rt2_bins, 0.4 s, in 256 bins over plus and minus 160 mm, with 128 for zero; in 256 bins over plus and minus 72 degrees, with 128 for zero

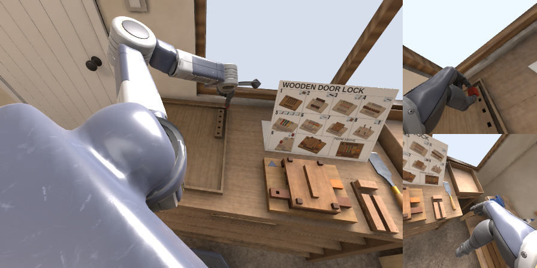R 530 -239 330, 0 0 -100, 100 0 0, 96, tips 15 -12 123, 21 106 124, 4 106 125, -13 107 122, -28 104 102. L 546 503 129, 3 3 -100, -70 -72 -4, 6, tips 16 -33 124, 16 -63 125, 7 -45 63, -10 -43 56, -22 -42 51. Base. Head 54 49. Camera 80 63 643, 38 53 -76, 81 -59 0

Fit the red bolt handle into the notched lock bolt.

0 128 128 128 128 128 128 0 128 128 128 128 128 128 128 128 128 128 128 128 128 128 128 123 109 132 128 128 128 255 128 128 128 128 128 128 128 128 128 128 128 128 128 128 128 128 128 128 128 128
